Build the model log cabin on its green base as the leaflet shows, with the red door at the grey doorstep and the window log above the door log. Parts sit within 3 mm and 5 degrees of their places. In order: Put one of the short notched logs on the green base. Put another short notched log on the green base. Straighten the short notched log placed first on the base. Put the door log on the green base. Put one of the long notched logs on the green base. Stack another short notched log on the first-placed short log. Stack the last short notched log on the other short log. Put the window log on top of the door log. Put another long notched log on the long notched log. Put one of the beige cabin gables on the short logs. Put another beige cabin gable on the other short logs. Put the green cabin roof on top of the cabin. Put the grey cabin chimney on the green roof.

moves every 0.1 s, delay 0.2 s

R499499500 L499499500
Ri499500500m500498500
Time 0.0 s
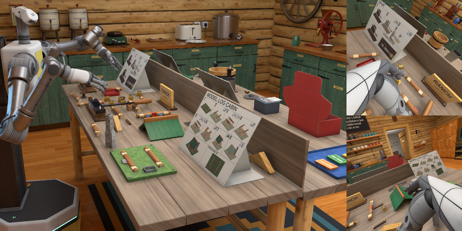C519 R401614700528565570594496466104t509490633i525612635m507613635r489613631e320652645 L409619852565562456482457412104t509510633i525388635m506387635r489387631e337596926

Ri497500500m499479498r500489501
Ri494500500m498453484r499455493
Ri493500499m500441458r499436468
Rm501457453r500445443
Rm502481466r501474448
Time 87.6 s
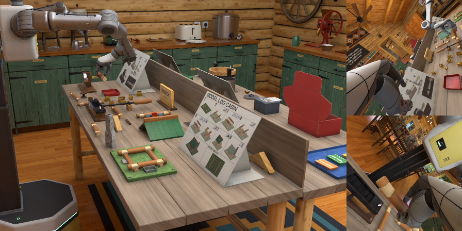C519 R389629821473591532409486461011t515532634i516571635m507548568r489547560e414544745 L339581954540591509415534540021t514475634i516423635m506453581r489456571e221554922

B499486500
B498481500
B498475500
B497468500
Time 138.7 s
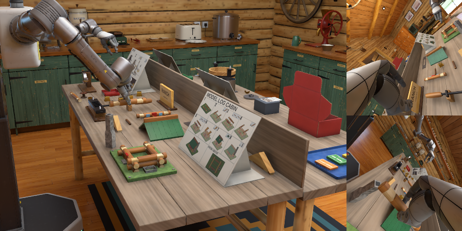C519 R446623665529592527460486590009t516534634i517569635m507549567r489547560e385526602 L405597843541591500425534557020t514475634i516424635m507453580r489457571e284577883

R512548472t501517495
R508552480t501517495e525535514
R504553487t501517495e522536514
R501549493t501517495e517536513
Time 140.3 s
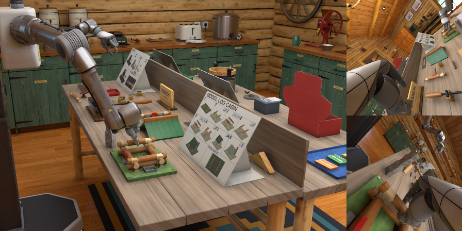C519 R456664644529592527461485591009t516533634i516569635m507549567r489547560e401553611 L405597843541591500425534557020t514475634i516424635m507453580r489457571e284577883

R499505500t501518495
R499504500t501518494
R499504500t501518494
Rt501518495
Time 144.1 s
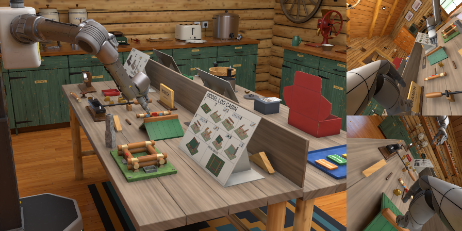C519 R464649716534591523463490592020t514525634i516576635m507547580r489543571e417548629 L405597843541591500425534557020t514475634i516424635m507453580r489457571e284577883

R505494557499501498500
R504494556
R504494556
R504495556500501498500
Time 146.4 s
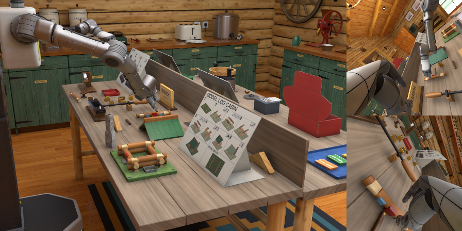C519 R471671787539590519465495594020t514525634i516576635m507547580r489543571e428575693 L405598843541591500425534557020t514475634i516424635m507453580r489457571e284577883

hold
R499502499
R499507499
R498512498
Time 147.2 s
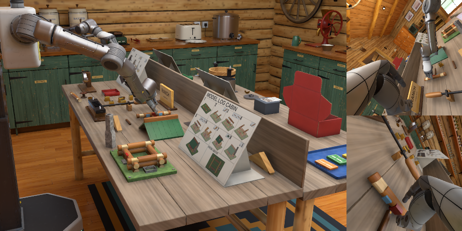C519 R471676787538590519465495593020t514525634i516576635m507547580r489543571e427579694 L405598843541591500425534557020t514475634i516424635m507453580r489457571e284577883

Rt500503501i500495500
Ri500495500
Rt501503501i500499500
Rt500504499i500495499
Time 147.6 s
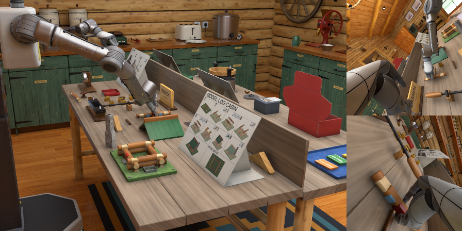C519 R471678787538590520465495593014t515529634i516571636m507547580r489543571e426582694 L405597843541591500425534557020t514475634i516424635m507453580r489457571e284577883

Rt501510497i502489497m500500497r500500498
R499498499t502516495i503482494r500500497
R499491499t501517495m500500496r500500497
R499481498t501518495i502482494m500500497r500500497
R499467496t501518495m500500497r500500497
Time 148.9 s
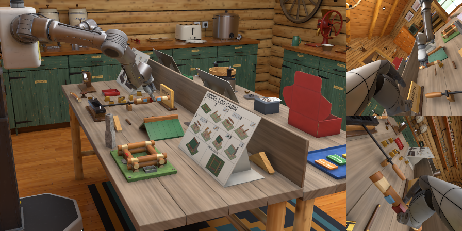C519 R469650771541590514478495597011t515530634i516568635m507547571r489544562e431560670 L405597843541591500425534557020t514475634i516424635m507453580r489457571e284577883

R492500442500515500500t502518495m500501499r499502499
R492500442500515500500t502518495
R493500442500515500500t502518495
R493500443500515500500t501518495
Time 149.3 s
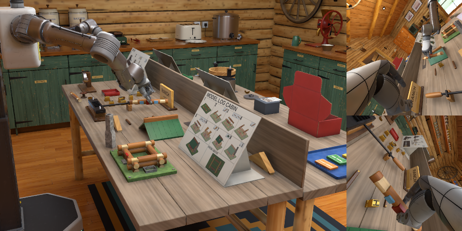C519 R466648748543590505499495600011t515530634i516568635m507548568r489546561e424562646 L405597843541591500425534557020t514475634i516424635m507453580r489457571e284577883

R493501443500515500500t501518495
R492501443499515500500t501519495
R492500443499515500500t501519495i503483495
R493500444500515500500t501519495
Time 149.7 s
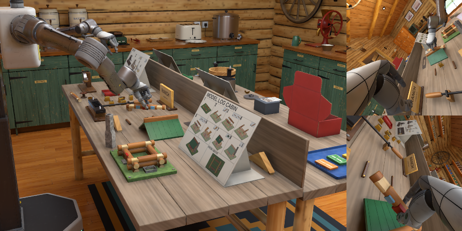C519 R464648724543590496521494598011t515530634i516568635m507548568r488547560e413564627 L405597843541591500425534557020t514475634i516424635m507453580r489457571e284577883

R493500444500515500500t501518495
R493500443500516500500t501518494
R493500443499516500500t501518494
R493500444499515500500t501518495
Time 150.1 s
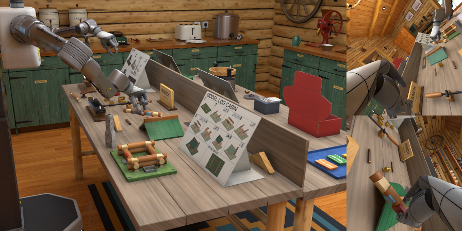C519 R461649701541590487541494591011t515531634i517568636m507548568r488547560e401562613 L405597843541591500425534557020t514475634i516424635m507453580r489457571e284577883

R493499444500515500500t501517495e477482481
R493499444500515500500t501517495e478481483
R493499443499515500500t501517495e480482486
R493500443499515500500t501517495e482481488
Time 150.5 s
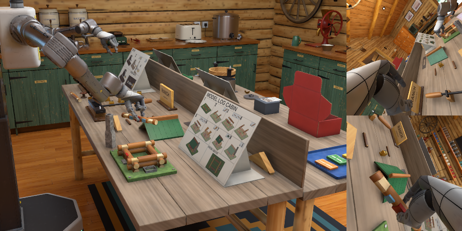C519 R458649677537590478560495580011t515531634i517569636m507548568r488547560e390556603 L405597843541591500425534557020t514475634i516424635m507453580r489457571e284577883

R493499443500515500500t501517495
R493500444500515500500t501517495
R493499444499515500500t501517495
R493499444499515500500t501517495
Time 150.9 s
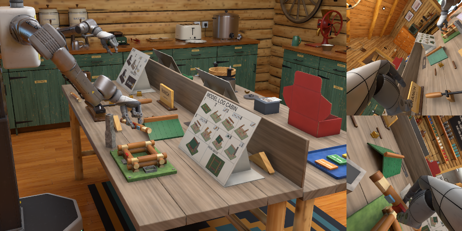C519 R456649656532590471574495567011t515531634i517569636m507548568r488547560e382547598 L405597843541591500425534557020t514475634i516424635m507453580r489457571e284577883

R493502444499515500500t501517495
R494512453500513500500t501517495
R495522464500510500500t501517495
R497525480500506500500t501517495
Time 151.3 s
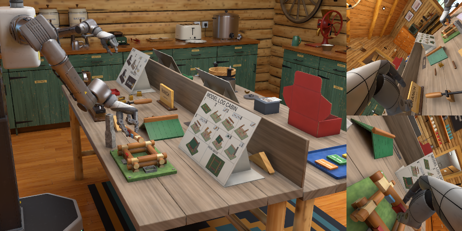C519 R453649630524590465588495548011t515531634i517569636m507548568r488547560e376539595 L405597843541591500425534557020t514475634i516424635m507453580r489457571e284577883

R498520492t501517495e502518500
R499511499t501517495e503511501
Rt501517495e502504501
Rt501517495
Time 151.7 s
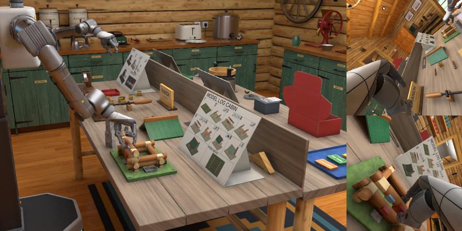C519 R452659620520591463592495539011t515531634i517569636m507548568r488547560e375546594 L405597842541591500425534557020t514475634i516424635m507453580r489457571e284577883

R498498501t501517495
Rt501517495
Rt501517495
R499499501t501517495
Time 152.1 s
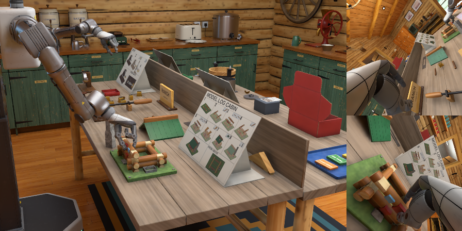C519 R452659620521590463592495539011t515531634i517569636m507548568r488547560e375546594 L405597843541591500425534557020t514475634i516424635m507453580r489457571e284577883

R498499502t501517495
Rt501517495
Rt501517495
Rt501517495
Rt501517495
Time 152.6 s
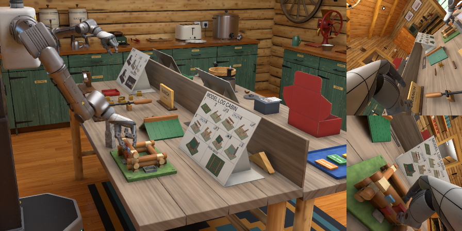C519 R451659620521590463592495539011t515531634i517569636m507548568r488547560e376546594 L405597843541591500425534557020t514475634i516424635m507453580r489457571e284577883

R499500500500500499500t501517495
R499502500501501498500t501517495
R498503500502501498500t501517495
R498503500502501498500t501517495
R499503500t501517495
R499504500t501517495
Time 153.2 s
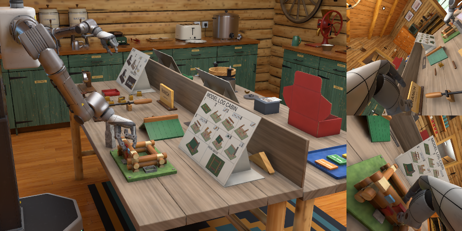C519 R451661621522591464592493538011t515531634i517569636m507548568r488547560e375548594 L405597843541591500425534557020t514475634i516424635m507453580r489457571e284577883

R499504500t501517495
R499504500t501517495
R499503500t501518495
R499503500t501518495
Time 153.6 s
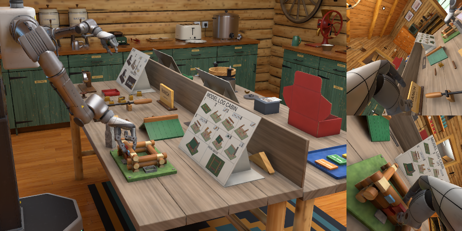C519 R451663620523591464592492538011t515531634i517569636m507548568r488547560e375550594 L405597843541591500425534557020t514475634i516424635m507453580r489457571e284577883

R499502500t501517495
Rt501517495
Rt501517495
R498499501t501518495
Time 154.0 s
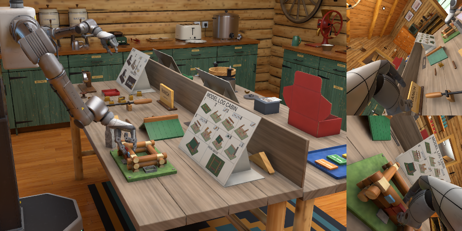C519 R452664620523591464592492538011t515531634i517569636m507548568r488547560e375552594 L405597843541591500425534557020t514475634i516424635m507453580r489457571e284577883

Rt501517495
Rt501509498i501491498 L496502502499499500500
Rt500499500i500499500 L491506504499497501500
R499498500i500501500 L483512509498494502500
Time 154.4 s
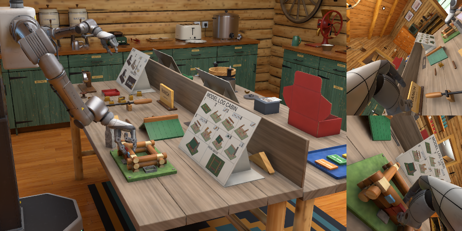C519 R451664621523591464592492538011t515531634i517569636m507548568r488547560e375552594 L405597843541591500425534557020t514475634i516424635m507453580r489457571e284577883

R499497500 L475520513496491503500
R499492500t500500499i500501500 L468526518494489504500
R499486500t500499500 L464530520493487504500
R497476503501499499500t500497500i500502500 L462532522493486505500
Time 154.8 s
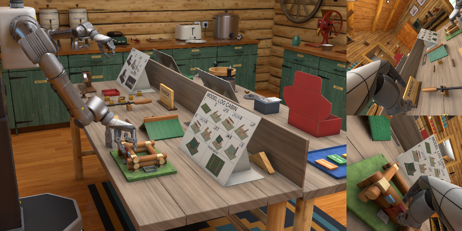C519 R451664621523591464592492538014t515529634i517571636m507548568r488547560e375552594 L398604847538592500419533548020t514475634i516424635m507453580r489457571e277578882

R495466510504499497500t499495500i500506499m500499504r500499503 L462534522493485505500
R492458518508498495500t500497500m500499507r501497507 L462533522493485505500
R489457527511498493500m500498508r501497507 L461533522492485504500e460513478
R487459531513497492500m499500507r501498507 L461533522492486504500e462513477
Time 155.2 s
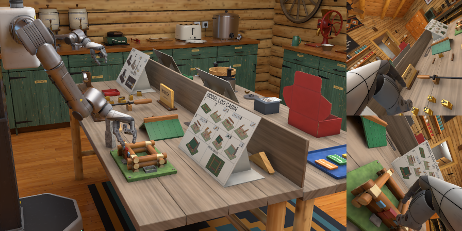C519 R450653623526591468592488538019t514526634i517574636m507548570r488546562e374543594 L383617855532595497409532527020t514475634i516424635m507453580r489457571e259581877

R487462531513497492500m499500505r500499505 L461534522492486504500e465512476
R489469526511497493500 L462533522492485504500e467510476
R493477519508498495500i499499500m500500502 L462533522492485504500
R496487511505499497500 L462533522492485503500
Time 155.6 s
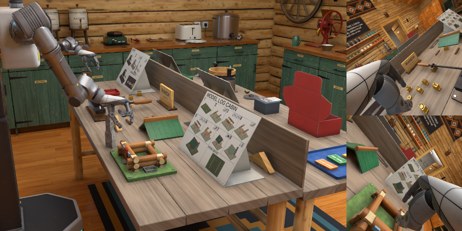C519 R446637636537592484588472539020t514525634i517577635m506547578r489543570e372529595 L367631864529595491404529505020t514475634i516424635m507453580r489457571e243585868

L462534522492486503500
L461534522491485503500
L461533521491485503500
L461533522491486502500
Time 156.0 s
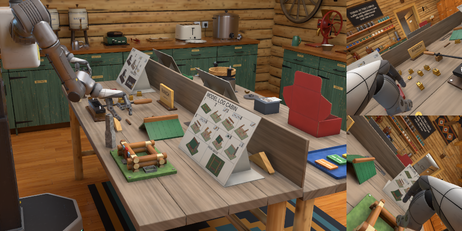C519 R445632640540591490586466538020t514525634i516577635m507546579r489543571e372525596 L351645873527595485405524482020t514475634i516424635m507453580r489457571e231587858

L461533522491486502500
L463532521491486501500
L467532518492488501500
L476529513495491501500
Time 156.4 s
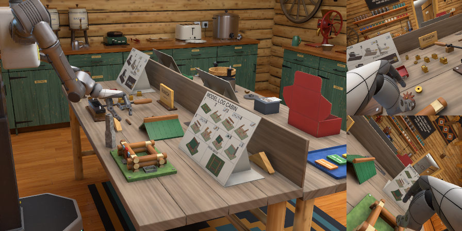C519 R445632640540591490586466538020t514525634i516577635m507546579r489543571e372525596 L336658882528593478410517460020t514475634i516424635m507453580r489457571e223587852

L487523507
L496515502
L499506500500500500500
hold
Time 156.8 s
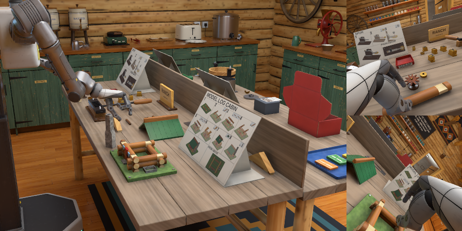C519 R445632640540591490586466538020t514525634i516577635m507546579r489543571e372525596 L327669886530592475415514449020t514475634i516424635m507453580r489457571e221588850

L499499500
hold
hold
hold
L499500501
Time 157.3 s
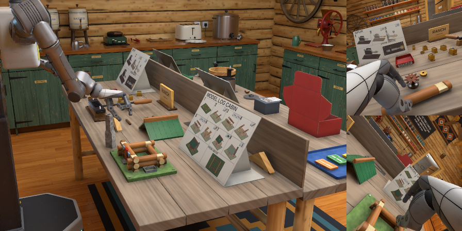C519 R445632640540591490586466538020t514525634i516577635m507546579r489543571e372525596 L328670886530592475415514449020t514475634i516424635m507453580r489457571e222588850

hold
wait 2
L499503499
L499507498
L499512498
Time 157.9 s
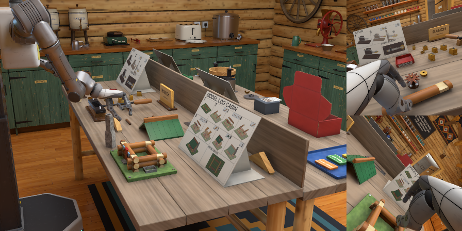C519 R445632640540591490586466538020t514525634i516577635m507546579r489543571e372525596 L328670886530592475415514449020t514475634i516424635m507453580r489457571e222588850

L500515499t500499500i500501500
L499514500t501496500i500505500
L499510500
L499505500i500505500
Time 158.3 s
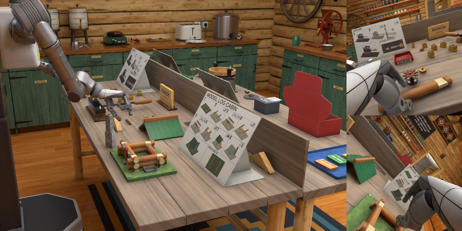C519 R445632640540591490586466538020t514525634i516577635m507546579r489543571e372525596 L328676886530592475415514450020t514475634i516424635m507453580r489457571e224590850

Lt500497500i500505500
Li500505500
Lt500497500i500505500
Lt500501500i500501499
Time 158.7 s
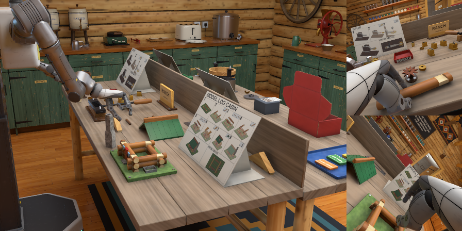C519 R445632640540591490586466538020t514525634i516577635m507546579r489543571e372525596 L328678886530592474415514449013t515470634i517430636m507453580r489457571e225591850

Lt500494499i501507498m500500499r500500499
L499499499t501487497i502513496m500500497r500500497
L499492500t501482495i502516495
L499483500t501483495m500500496r500500497
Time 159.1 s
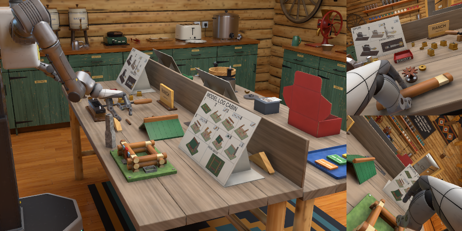C519 R445632640540591490586466538020t514525634i516577635m507546579r489543571e372525596 L328678886530592475415514449012t515470634i517432635m507453580r489457571e225591850

L501470497t501482495i502515495m500500497r500500497
L503460492t501483495m500500497r500500497e487493491
L510455484t501483495m500500497r500500497
L516458474500501500500t501483495m500500497r500499497
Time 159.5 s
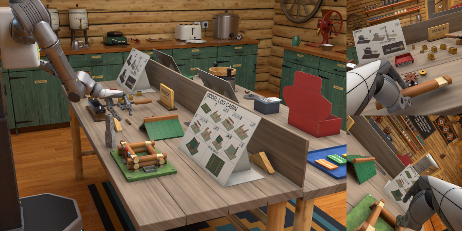C519 R445632640540591490586466538020t514525634i516577635m507546579r489543571e372525596 L328669885530592475415514449010t515469634i517433635m507453575r489457567e222589849

L522469464t501483495m500500497r500499497
L526480458499502500500t501483495m500500497r500499497
L529490454t501483495m500500497
R499499500 L530495453t501483495m500500497r500499498
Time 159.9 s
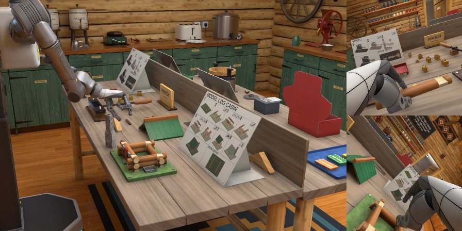C519 R445632640540591490586466538020t514525634i516577635m507546579r489543571e372525596 L335654874529592475414513450010t515469634i517433635m507453572r489456563e219593843

L530497452499502499500t501483495m500499498
L530497452t501483495m500499498r500498499
L529497453499502500500t501483495m500499499
L529496453499502500500t501483495
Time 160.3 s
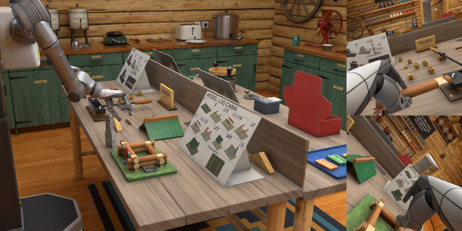C519 R445632640540591490586466538020t514525634i516577635m507546579r489543571e372525596 L348652854529592473413513452010t515469634i517433635m507452568r489455561e225608834

L529496453500502499500t501483495
L529497453500502499500t501483495
L529497453499502500500t501483495
L529497453499502500500t501483495
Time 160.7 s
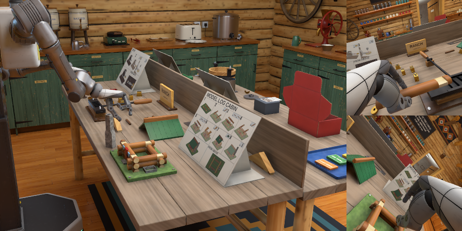C519 R445632640540591490586466538020t514525634i516577635m507546579r489543571e372525596 L359651837528592473412513454010t515469634i517433635m507452568r489453560e236622825

L529497453500502500500t501483495
L529497453500502500500t501483495
L528497453499502500500t501483495
L528497454499502499500t501483495
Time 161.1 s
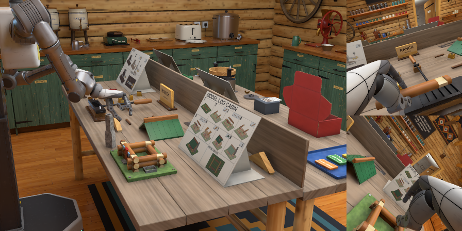C519 R445632640540591490586466538020t514525634i516577635m507546579r489543571e372525596 L373650815527592472411513456010t515469634i517433635m507452568r489453560e251634814

L529496454499502499500t501483495
L529496454499502500500t501483495e537510489
L527497456499502500500t501483495e537505508
L524497461t501483495e534503514
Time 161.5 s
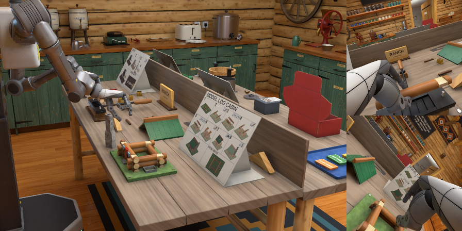C519 R445632640540591490586466538020t514525634i516577635m507546579r489543571e372525596 L385649796527592471410513458010t515469634i517433635m507452568r489453560e266641802

L517498471t501483495e528501512
L511498480500501499500t501483495e519501506
L504499490t501483495e510500501
Lt501483495
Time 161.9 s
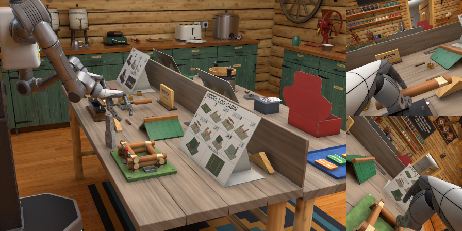C519 R445632640540591490586466538020t514525634i516577635m507546579r489543571e372524596 L394649781526592471410513459010t515469634i517433635m507452568r489453560e280643805

Lt501483495
Lt501483495
L499499501t501483495
Lt501483495
